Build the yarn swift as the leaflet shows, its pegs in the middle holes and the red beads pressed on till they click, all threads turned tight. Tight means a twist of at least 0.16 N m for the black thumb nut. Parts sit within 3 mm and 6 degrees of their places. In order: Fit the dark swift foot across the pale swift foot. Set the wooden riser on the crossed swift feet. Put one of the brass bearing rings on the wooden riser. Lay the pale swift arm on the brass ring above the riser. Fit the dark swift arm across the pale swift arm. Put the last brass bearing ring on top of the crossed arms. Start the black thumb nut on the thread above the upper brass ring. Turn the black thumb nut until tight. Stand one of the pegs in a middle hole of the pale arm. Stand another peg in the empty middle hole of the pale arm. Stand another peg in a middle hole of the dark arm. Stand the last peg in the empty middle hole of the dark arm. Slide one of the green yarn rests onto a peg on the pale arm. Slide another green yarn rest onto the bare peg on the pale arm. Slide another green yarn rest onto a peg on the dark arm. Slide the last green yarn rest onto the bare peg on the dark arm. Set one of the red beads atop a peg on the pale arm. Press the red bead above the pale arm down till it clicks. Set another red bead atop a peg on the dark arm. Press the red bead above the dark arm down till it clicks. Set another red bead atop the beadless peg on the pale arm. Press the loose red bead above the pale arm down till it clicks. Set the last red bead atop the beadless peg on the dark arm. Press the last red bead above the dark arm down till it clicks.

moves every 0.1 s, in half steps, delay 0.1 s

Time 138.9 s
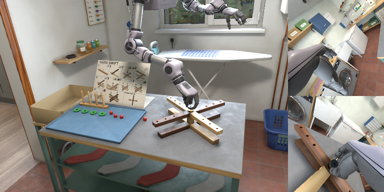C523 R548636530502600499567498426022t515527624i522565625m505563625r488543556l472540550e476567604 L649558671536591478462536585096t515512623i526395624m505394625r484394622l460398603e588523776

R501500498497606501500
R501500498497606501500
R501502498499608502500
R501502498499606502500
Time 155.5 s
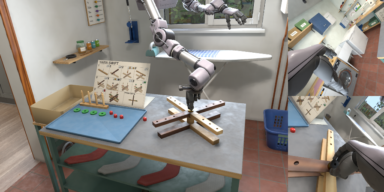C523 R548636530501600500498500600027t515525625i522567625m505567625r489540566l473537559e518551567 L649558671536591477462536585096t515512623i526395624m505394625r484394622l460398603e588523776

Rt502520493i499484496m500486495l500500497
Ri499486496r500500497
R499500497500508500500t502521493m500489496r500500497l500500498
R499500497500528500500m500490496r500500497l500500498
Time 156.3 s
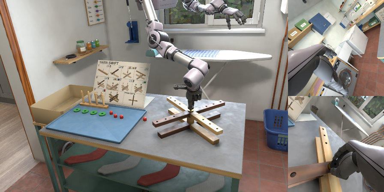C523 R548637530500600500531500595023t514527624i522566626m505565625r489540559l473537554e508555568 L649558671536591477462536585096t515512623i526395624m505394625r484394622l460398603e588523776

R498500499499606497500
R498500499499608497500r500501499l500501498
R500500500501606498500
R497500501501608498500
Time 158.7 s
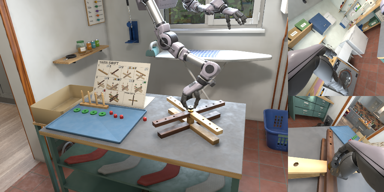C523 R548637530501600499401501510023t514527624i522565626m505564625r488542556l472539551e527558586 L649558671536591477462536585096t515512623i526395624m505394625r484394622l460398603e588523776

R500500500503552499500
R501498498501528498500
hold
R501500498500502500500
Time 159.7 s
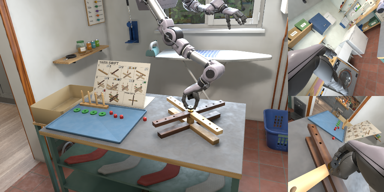C523 R548637530500600500413500549026t514526624i522567626m505566626r488543556l472540551e531552577 L649558671536591477462536585096t515512623i526395624m505394625r484394622l460398603e588523776

Rt500499500m500501500
Ri500501500
Rt501496500i500504500m500504500
Rt501493500i501509499m500509499r500498504l500499503
Rt500495500i501507499m500509499r500499505l501498505
Rt500498500i500503500m500504500r500499505l501498506
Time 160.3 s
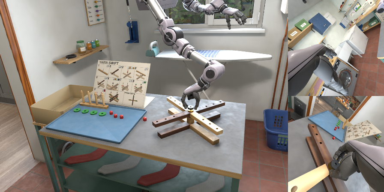C523 R548637529500600500413500549038t515520624i523574625m505573625r488542558l472539553e531552577 L649558671536591477462536585096t515512623i526395624m505394625r484394622l460398603e588523776

Rr500499506l500499505
Ri500499500m500498500
R500500500500492500500m500499500r500499504l500500502
R500500500500472500500
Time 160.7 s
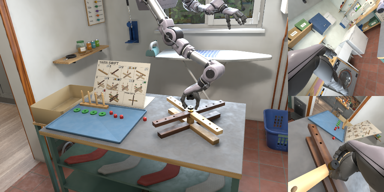C523 R548637529500600500412500548040t515519624i523575625m505575625r489540565l473538559e531552577 L649558671536591477462536585096t515512623i526395624m505394625r484394622l460398603e588523776

R501500503500448500500
R501502503500422500500
R501502503500406500500
R501502503498398499500
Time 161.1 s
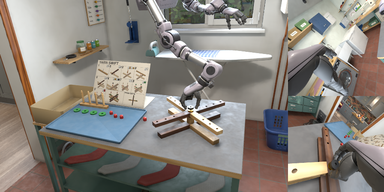C523 R548637529501600501400501507040t515519624i523574625m505575625r489540566l473538559e528557584 L649558671536591478462536585096t515512623i526395624m505394625r484394622l460398603e588523776

R502500501498398499500
R500500500497396501500
R500500500497394501500
R499500502498396499500
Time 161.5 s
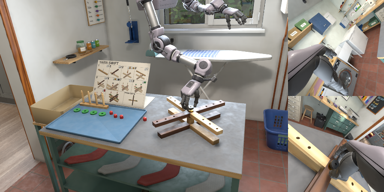C523 R549637529500600501421500438040t515519624i523574625m505575625r489540566l473538559e515566600 L649558671536591478462536585096t515512623i526395624m505394625r484394622l460398603e589523776

R499500502499396497500
R500500500499396497500
R500500500498394499500
R500500500498394499500
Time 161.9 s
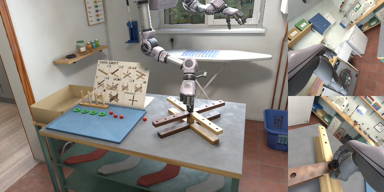C523 R549637530500600500484500401040t515519624i523574625m505575625r489540566l473538559e498570609 L649558671536591477462536585096t515512623i526395624m505394625r484394622l460398603e589523776

R500500500499396497500
R500500500501396498500
R498498499501396498500
R499498497501396498500
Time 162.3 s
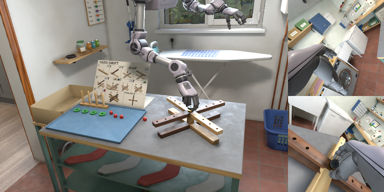C523 R548637530499600500547500412040t515519624i523574625m505575625r489540566l473538559e482569608 L649558671536591477462536585096t515512623i526395624m505394625r484394622l460398603e589523776

R499498497501394496500
R501498498501396498500
R501498498503396499500
R503498499503394499500
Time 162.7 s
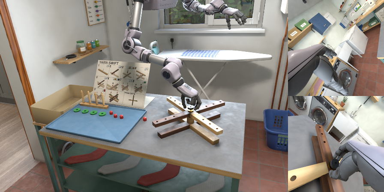C523 R548637530499600499594500467040t515519624i523575625m505575625r489540566l473538559e472565593 L649558671536591477462536585096t515512623i526395624m505394625r484394622l460398603e588523776

R501496496503394499500
R501496498503394499500
R501496496503396499500
R503498499502396501500
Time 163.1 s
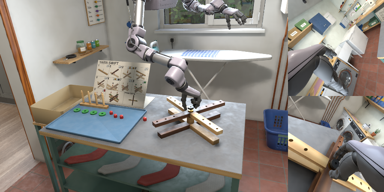C523 R548637530500600498587501549040t515519624i523575625m505575625r489540566l473538559e480560577 L649558671536591477462536585096t515512623i526395624m505394625r484394622l460398603e588523776

R503498499504396501500
R503498499504400501500
R503496499502408501500
R502496501501426503500
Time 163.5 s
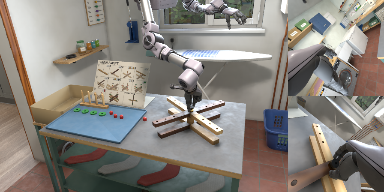C523 R548637529501600499533500594040t515519624i523575625m505575625r489540566l473538559e504556568 L649558671536591478462536585096t515512623i526395624m505394625r484394622l460398603e588523776

R501498503501450503500
R502498501501474503500
hold
hold
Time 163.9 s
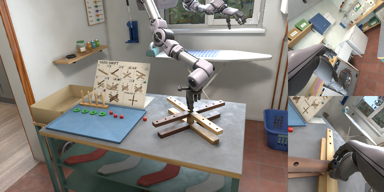C523 R548637530501600500502500600040t515519624i523575625m505575625r489540566l473538559e518551566 L649558671536591477462536585096t515512623i526395624m505394625r484394622l460398603e588523776

R500498500
hold
hold
Rt500503500i500498500m500497500
Rt500505500i500495500m500495500
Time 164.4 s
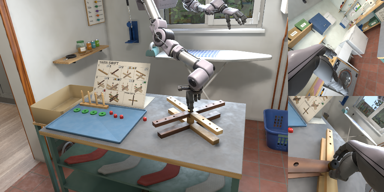C523 R548637530500600500502500600040t515519624i523575625m505575625r489540566l473538559e518551566 L649558671536591477462536585096t515512623i526395624m505394625r484394622l460398603e588523776

Rm500495500
Rt500504500i500495500m500495500
Rt500504500i500496500m500495500
Rt500504500i500496500m500495500
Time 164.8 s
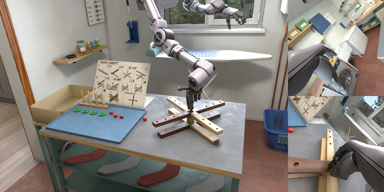C523 R548637530500600500503500600030t515524624i522569625m505569625r489540566l473538559e518551566 L649558671536591477462536585096t515512623i526395624m505394625r484394622l460398603e588523776

Rt500499500i500495500m500499500
Rt500503499i500499499m500498499
Rt501513497i500495499m500494498r500500498l500500498
Rt502517495i500494498m500492497r500500497
R500500500500508500500t501516496i499493498r500500497l500500497
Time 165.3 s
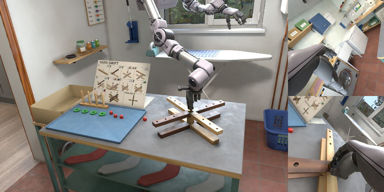C523 R548637530500600500503500600024t515527624i522566625m505566625r489540565l473538558e518551566 L649558671536591477462536585096t515512623i526395624m505394625r484394622l460398603e588523776

R500500500500528500500i499492498m500491497r500500497
R500500500500552500500r500500497l500500498
R500500500498576499500r500500497l500500498
R500500500498592499500t502516496r500500497l500500498
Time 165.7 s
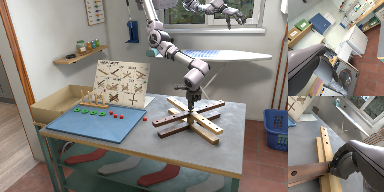C523 R548637530500600500528500596024t514527624i522566625m505566625r489540561l473538555e512553567 L649558671536591477462536585096t515512623i526395624m505394625r484394622l460398603e588523776

R500500500501602498500t502518494i499491497m500490496r500501497l500501498
R501500498501606498500t503521494i499490497m500489496l500501498
R501500498499604497500t503522493m500488495r500501498l500501498
R502500501499604497500i499489497r500501498l500501498
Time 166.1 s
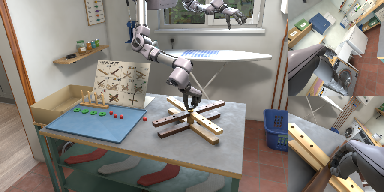C523 R548637530499600500584501554023t515528624i522566625m505566625r488541557l473539553e488559573 L649558671536591477462536585096t515512623i526395624m505394625r484394622l460398603e589523776

R503500499499604497500r500501499
R503500499499604497500
R501500498499604497500
R501500498498606499500t502519494i499491497m500490496r500501499l500501499
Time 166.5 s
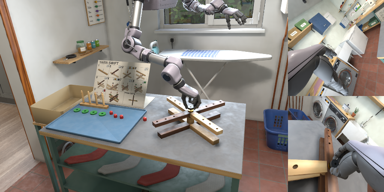C523 R548637530500600500598500483023t515528624i522565625m505566625r488542556l472540551e473563586 L649558671536591478462536585096t515512623i526395624m505394625r484394622l460398603e588523776

R503500499500606500500t502521493i499490497m500489496
R503500499500604500500
R501500498498602499500
R501500498497604501500
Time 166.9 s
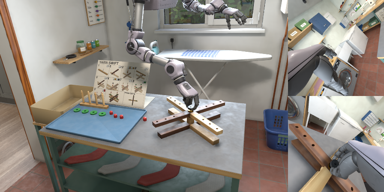C523 R549637530501600501560500420023t515528624i522565625m505566625r488543555l472540550e477568604 L649558671536591478462536585096t515512623i526395624m505394625r484394622l460398603e588523776

R501500498499604502500
R501500498499604502500
R499500497499608502500
R499500497501606503500
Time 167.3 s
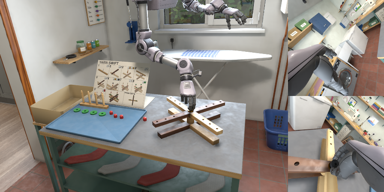C523 R549637530501600500491500400023t515528624i522565625m505566625r488543555l472540550e491570610 L649558671536591478462536585096t515512623i526395624m505394625r484394622l460398603e588523776

R499500497501606503500
R499500497502606501500
R499500497502606501500
R498500499502606501500
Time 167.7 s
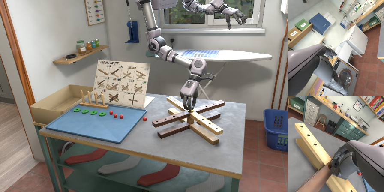C523 R549637530502600500425501434023t514528624i522565625m505566625r488543555l472540550e509568604 L649558671536591478462536585096t515512623i526395624m505394625r484394622l460398603e588523776

R498500499501604503500
R498500499502606501500
R498500499504604501500t503519494i499491497m500489496
R498500499504592499500t503521493i499490497
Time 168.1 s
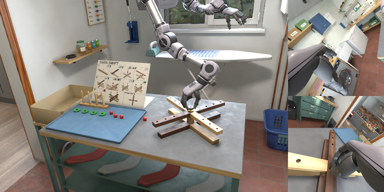C523 R549637529501600499400501502023t514528624i522565625m505566625r488543555l472540550e524561590 L649558671536591477462536585096t515512623i526395624m505394625r484394622l460398603e588523776

R498500499503572499500
R499500502503550499500m500488495
R499500502502526501500t504521493
Rt504520494i499491498m500489496
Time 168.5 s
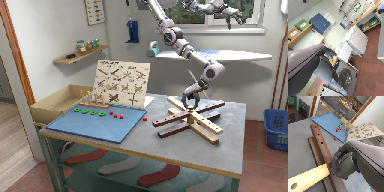C523 R548637529500600499411501547023t514528624i522565625m505566625r488543555l472540550e531552578 L649558671536591477462536585096t515512623i526395624m505394625r484394622l460398603e588523776

Rt503515496i500494498m500492497
R500500500
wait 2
Rt501509498i500496499m500495498
Rt500502500i500499500m500499500
Rt500499500i500501500m500501500
hold
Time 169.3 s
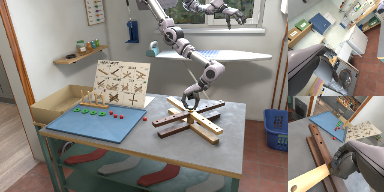C523 R548637529500600500412500547027t515526624i522567625m505567625r488543555l472540550e532551577 L649558671536591477462536585096t515512623i526395624m505394625r484394622l460398603e588523776

Ri500501500m500501500
Rt500499500i500501500m500501500
Rt500496500i500504500m500504500
Rt500493500i501507500m500506500r500498504l500498504
Rt500495500r500499505l500499504
Ri500503500m500503500r500500506l500499505
Rr500499506l500499505
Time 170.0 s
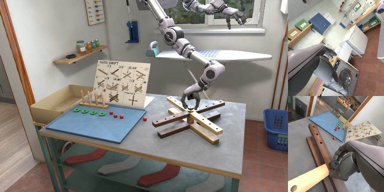C523 R548637529500600500412500548039t515520624i523574625m505573625r488542559l473539553e532551577 L649558671536591477462536585096t515512623i526395624m505394625r484394622l460398603e588523776

hold
R500500500500492500500r500499503l500499503
R500500500500474500500r500499502
R500500500500450500500
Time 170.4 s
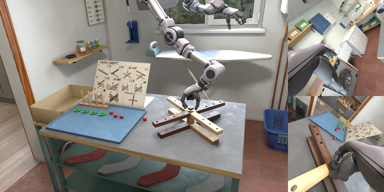C523 R548637529500600500411500546040t515519624i523574625m505574625r489541565l473538558e532552577 L649558671536591477462536585096t515512623i526395624m505394625r484394622l460398603e588523776

R501502503500424500500
R501502503500408500500
R501502503498400499500
R500500500498396499500
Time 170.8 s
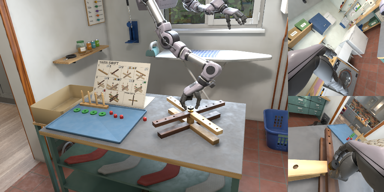C523 R549637529500600501400500499040t515519624i523574625m505574625r489540566l473538559e526559588 L649558671536591478462536585096t515512623i526395624m505394625r484394622l460398603e588523776

R499500502498396499500
R500500500498394499500
R500500500498396499500
R500500500498396499500
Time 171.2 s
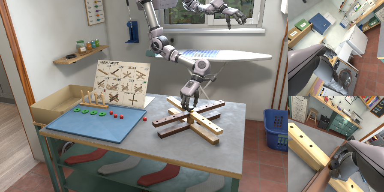C523 R549637530500600501427501432040t515519624i523574625m505574625r489540566l473538559e511567603 L649558671536591478462536585096t515512623i526395624m505394625r484394622l460398603e589523776

R499500502498394499500
R499500502498396499500
R500500500499398497500
R500500500501396498500
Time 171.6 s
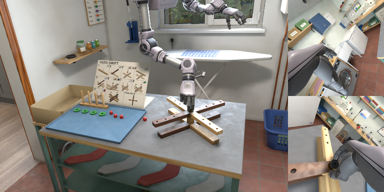C523 R549637530499600500491500400040t515519624i523574625m505574625r489540566l473538559e494570610 L649558671536591477462536585096t515512623i526395624m505394625r484394622l460398603e589523776

R498500499501398498500
R501500498499396497500
R501498498499396497500
R501498498501396498500
